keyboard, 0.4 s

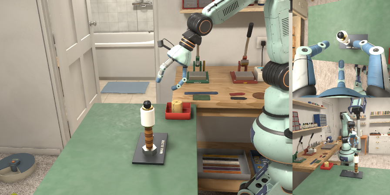R 50 445 1150, -55 82 -15, 50 46 73, 70, tips 0 -43 147, 37 21 147, -37 22 147. Base. Camera 765, -2 41 91, 100 5 0

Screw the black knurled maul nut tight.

esc
